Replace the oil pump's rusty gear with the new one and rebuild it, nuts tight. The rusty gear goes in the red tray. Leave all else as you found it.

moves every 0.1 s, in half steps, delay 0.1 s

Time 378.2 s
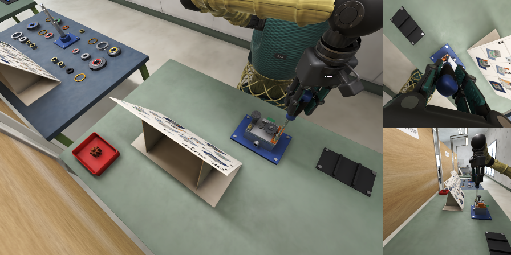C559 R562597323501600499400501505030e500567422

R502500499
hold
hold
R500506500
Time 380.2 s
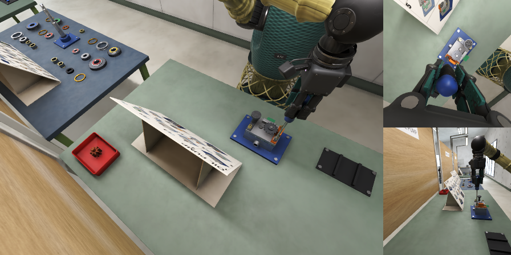C559 R562599323500600499541501591030e509550431

R501500502502606499500
R503500500502608499500e537466513
R503500500502608499500
R503500500503606498500
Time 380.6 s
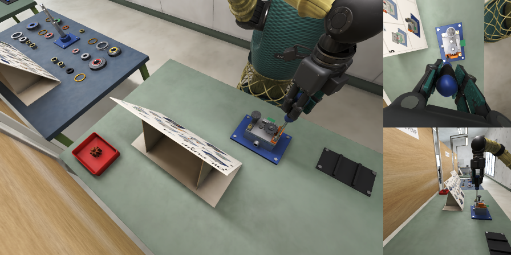C559 R562599323500600499594500533030e517542435

R503500500503606498500e547466513
R503502500502606499500
R503502500502608499500e551470513
R503502500502608499500
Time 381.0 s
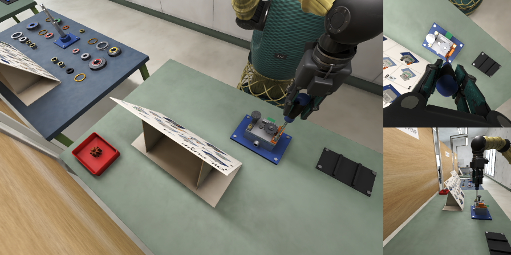C559 R562599323500600499589499455030e527534438

R502502499502606499500
R502502499502606499500e560474508
R503502500500606500500
R501502502501606502500e568480505
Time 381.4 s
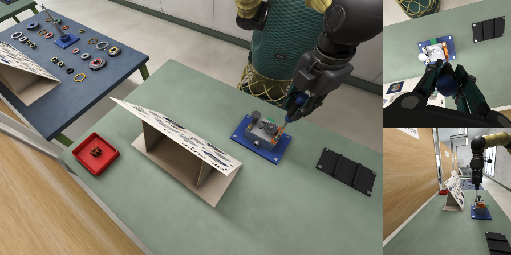C559 R562598323501600499529499404030e540527441

R501502502503608500500
R500502500503608500500
R501502502503606500500e579488497
R503502500503606500500
